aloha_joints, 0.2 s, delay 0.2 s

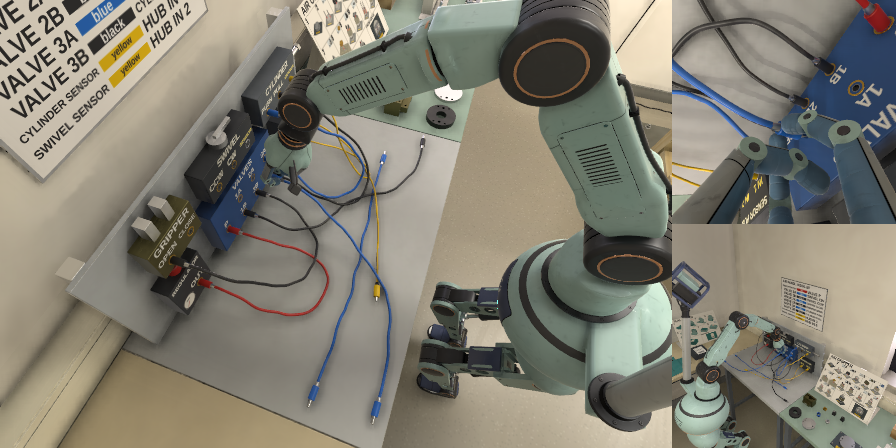R joints 0 26 90 0 36 -1, 598 -5 129, 32 0 -95, 95 0 32, 18, tips 0 28 101, 10 1 142, -13 1 143. Torso joints 216. Base. Camera 312 435 787, 17 -49 -86, -94 -34 1
[0.007, 0.456, 1.563, -0.002, 0.623, -0.009, 0.12, 0.000, 0.028, 0.101, 0.010, 0.001, 0.142, -0.013, 0.001, 0.143, 0.216, 0.000, 0.000, 0.000]

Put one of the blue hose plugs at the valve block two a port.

[0.005, 0.532, 1.495, -0.005, 0.605, -0.001, 0.02, 0.000, 0.028, 0.102, -0.010, -0.001, 0.131, 0.006, -0.001, 0.134, 0.216, 0.000, 0.000, 0.000]
